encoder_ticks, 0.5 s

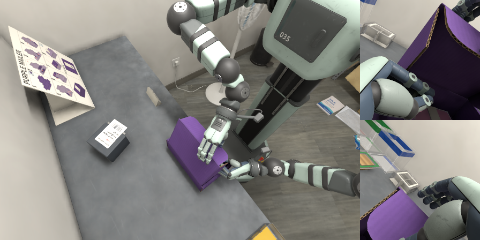R joints 80 13 79 111 41 64 -34, 459 97 985, 25 29 -92, 91 25 33, 76, tips 13 -6 104, 18 83 106, 3 82 105, -10 83 102. L joints 44 42 53 90 -71 7 -38, 428 106 880, 35 -93 -12, -94 -35 -2, 0, tips 12 -36 103, 19 -42 106, 3 -41 105, -10 -42 102. Torso joints 831. Base. Camera 651 198 1510, -27 -42 -86, -85 53 0
2960,2202,2950,3315,2520,2775,1663,76,13,-6,104,18,83,106,3,82,105,-10,83,102,2543,2529,2653,3077,1241,2126,1619,0,12,-36,103,19,-42,106,3,-41,105,-10,-42,102,831,0,0,2048

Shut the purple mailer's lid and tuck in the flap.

2902,2176,3069,3229,2711,2681,1736,64,12,-6,104,18,69,106,3,68,105,-10,69,102,2532,2524,2655,3063,1244,2123,1640,0,12,-38,102,19,-41,105,3,-41,105,-11,-42,102,830,0,0,2048
